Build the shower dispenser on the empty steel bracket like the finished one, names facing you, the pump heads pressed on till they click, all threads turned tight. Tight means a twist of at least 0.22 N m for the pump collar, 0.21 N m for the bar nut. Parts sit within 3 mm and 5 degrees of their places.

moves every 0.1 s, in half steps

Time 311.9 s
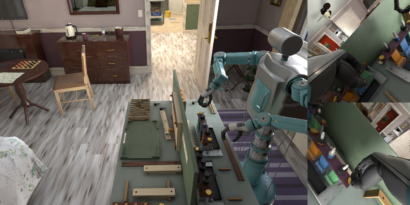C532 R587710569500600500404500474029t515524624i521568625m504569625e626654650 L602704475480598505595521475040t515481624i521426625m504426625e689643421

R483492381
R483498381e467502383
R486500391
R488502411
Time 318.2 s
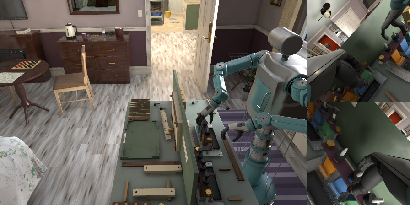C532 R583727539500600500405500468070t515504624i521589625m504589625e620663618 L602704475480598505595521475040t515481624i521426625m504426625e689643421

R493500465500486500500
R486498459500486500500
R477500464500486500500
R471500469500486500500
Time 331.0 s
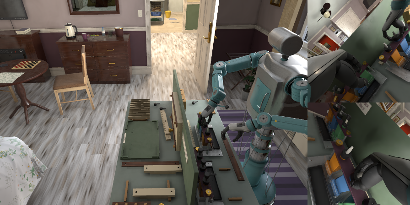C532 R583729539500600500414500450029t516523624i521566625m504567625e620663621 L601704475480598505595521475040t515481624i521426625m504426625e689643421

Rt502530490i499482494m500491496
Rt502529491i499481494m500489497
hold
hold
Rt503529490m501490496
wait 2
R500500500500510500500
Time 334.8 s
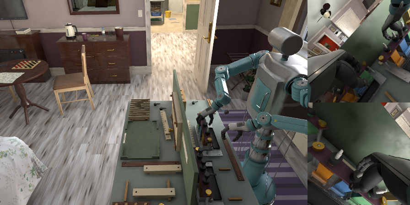C532 R583729539500600500400500499050t515515624i521580625m504579626e622667611 L602704477480598506594521473040t515481624i521426625m504426625e688643421

R500474500 L523510578500526500500
R501448508 L529514600500532500500
R508438541500498502500 L532514609500534500500
R515440577500494504500e490464589 L532514607500534500500
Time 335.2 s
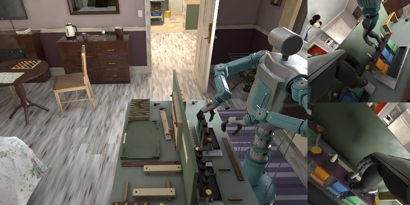C532 R583720542499600500400499499050t515515624i521580625m504579626e620663616 L608707496481598510586521454040t515481624i521426625m504426625e679647423

R520452605501492506500e499466615 L529510594500530500500
R523462616501492506500e514472625 L523508574502522500500e449518517
R523468620501492506500e528476628 L515506549502514500500
R523468620501490506500e542474629 L509504529500510500500
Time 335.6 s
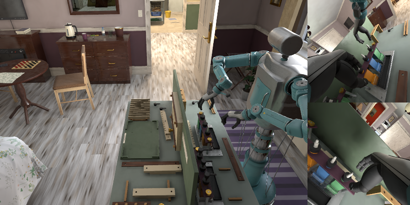C532 R587711566494600499400494493050t515515624i521580625m504579626e623657641 L613709512483598513577521440040t515481624i521426625m504426625e669651426

R523474622501490506500e556476627 L505502516500506500500
R523478622499492506500e572476624 L503500510
R523482622499492506500e587476618
R525484622501492506500
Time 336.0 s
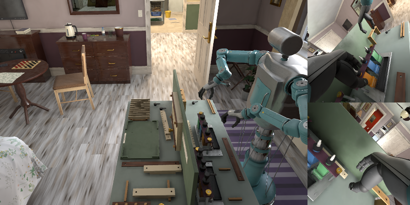C532 R592705592489599498402488486050t515515624i521580625m504579626e638652668 L614709515484598514575521438040t515481624i521426625m504426625e667652427

R525490622501492506500
R523494622499492506500
R524498624499492506500
R523500622499492506500
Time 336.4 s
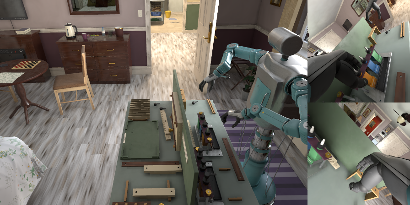C532 R597704618484599496403483480050t515515624i521580625m504579626e665648687 L614709515484598514575521438040t515481624i521426625m504426625e667652427

R520500609499492506500
R516500589501494506500
R510500559500496504500
R505500536
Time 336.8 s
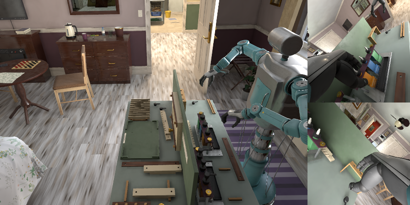C532 R601704637480598495405479475050t515515624i521580625m504579626e686644692 L614709515484598514575521438040t515481624i521426625m504426625e667652427

R502502520
R501502510500500500500
hold
R500500502
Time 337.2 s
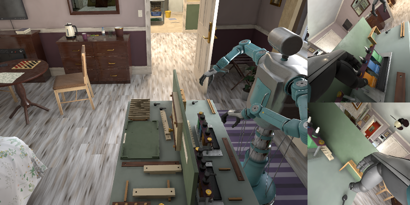C532 R601704639480598495406479475050t515515624i521580625m504579626e689643693 L614709515484598514575521438040t515481624i521426625m504426625e667652427

hold
R500500500
hold
B499496501
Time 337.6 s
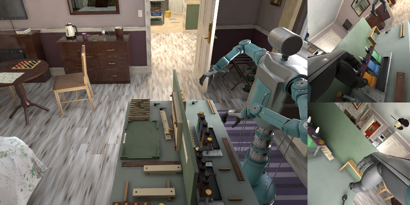C532 R601704640480598495405479475050t515515624i521580625m504579626e689643693 L614709515484598514575521438040t515481624i521426625m504426625e667652427

B496487504
B494476507
B492467509
B489459511
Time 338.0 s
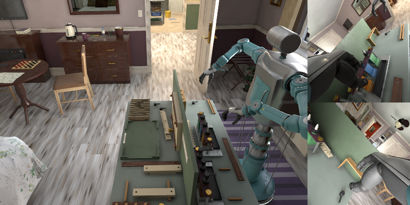C532 R602704649480598495406479473050t515515624i521580625m504579626e689643702 L617709524483598513577521440040t515481624i521426625m504426625e672652435

B487451513
B486445515
B486441517
B485438517
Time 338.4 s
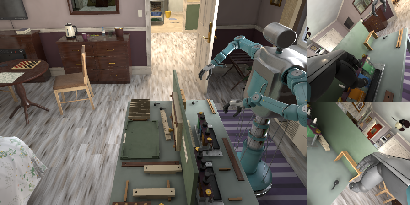C532 R604704669480598493407479468050t515515624i521580625m504579626e688643724 L625709545483598512580521443040t515481624i521426625m504426625e683652457

B484435518
B484435518
B484436518
B485438517
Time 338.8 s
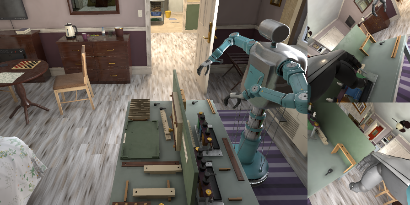C532 R604704692480598492409479463050t515515624i521580625m504579626e685643752 L632709570482598511583521448040t515481624i521426625m504426625e695652485

B486442516
B487448514
B488454513
B490461511
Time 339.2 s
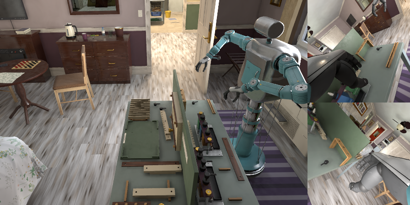C532 R604704708481598491411479460050t515515624i521580625m504579626e682643775 L637709587481598511585521451040t515481624i521426625m504426625e704652509

B492470508
B494479506
B497489503
B499496502
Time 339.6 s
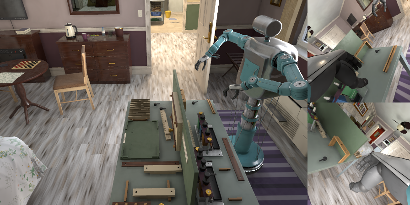C532 R604704717481598491412479458050t515515624i521580625m504579626e680643784 L639709596481598510586521453040t515481624i521426625m504426625e707652519

B500497503
B500494506
B500490509
B499485513
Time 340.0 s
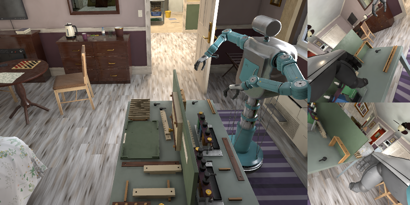C532 R602704717481598491413479456050t515515624i521580625m504579626e677643786 L639709597481598510587521455040t515481624i521426625m504426625e709652521

B499481517
B499478520
B500475523
B500472526
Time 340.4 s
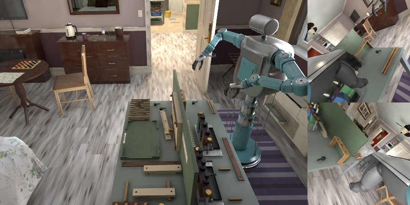C532 R596704719482598490416479451050t515515624i521580625m504579626e668643792 L642709602480598509589521460040t515481624i521426625m504426625e716652530

B499468529
B499465532
B499462536
B500459539
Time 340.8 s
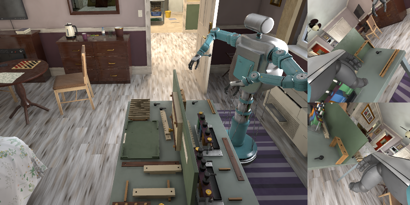C532 R587704722483598488421479442050t515515624i521580625m504579626e652643802 L644709610480598507593521470040t515481624i521426625m504426625e725652545

B500456541
B500452544
B500449547
B500447549
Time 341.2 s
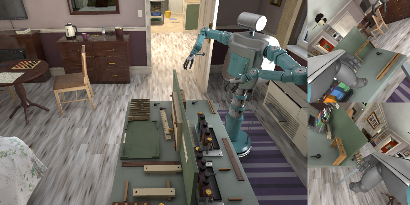C532 R574704724485598486430479432050t515515624i521580625m504579626e628643812 L646709621479598504596521483040t515481624i521426625m504426625e735652567

B500445551
B500443554
B500440556
B500437558
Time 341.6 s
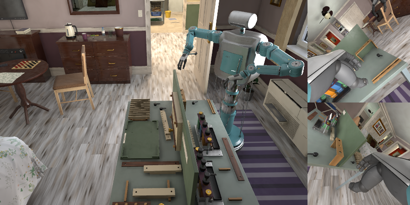C532 R559704724487598483442479421050t515515624i521580625m504579626e598643819 L647709634478598500598522499040t515481624i521426625m504426625e743652596

B500435560
B501434561
B501433563
B501431564
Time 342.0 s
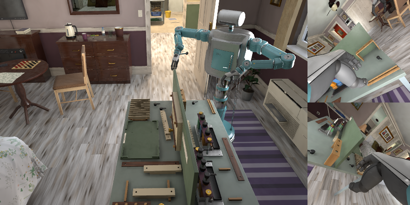C532 R544704721490598481456479413050t515515624i521580625m504579626e562643822 L646709648479598497596522515040t515481624i521426625m504426625e747652630

B501429566
B501428567
B501427568
B501426568
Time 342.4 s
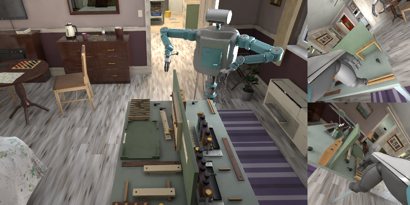C532 R524704714495598480477479405050t515515624i521580625m504579626e523643817 L640709666480598492590522537040t515481624i521426625m504426625e744652667

B501426569
B501425570
B502425570
B502425570
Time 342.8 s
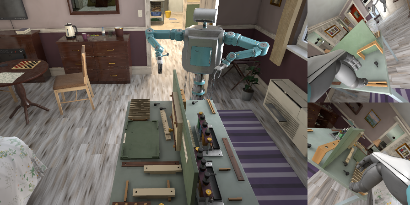C532 R507704703499598479498479402050t515515624i521580625m504579626e485643804 L631709681482598488580522556040t515481624i521426625m504426625e732652704

B501425570
B501425569
B501425569
B501426569
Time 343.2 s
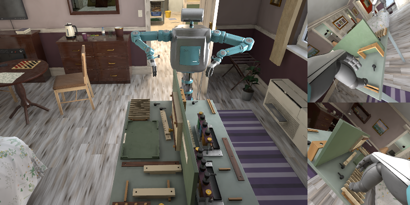C532 R493704689504598479519479404050t515515624i521580625m504579626e450643782 L619709694485598484567522571040t515481624i521426625m504426625e713652737

B501427568
B501428567
B501429566
B501430565
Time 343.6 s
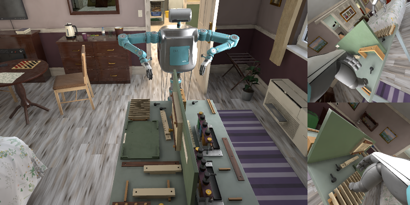C532 R483704673508598481538479410050t515515624i521580625m504579626e421643755 L605709703489598482550522584040t515481624i521426625m504426625e688652765

B501432563
B501433562
B501435560
B500437558
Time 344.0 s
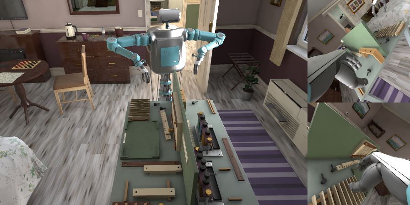C532 R477704658511598482553479418050t515515624i521580625m504579626e400643725 L592709708492598480536521591040t515481624i521426625m504426625e660652786

B500440556
B500442555
B500444552
B500446550
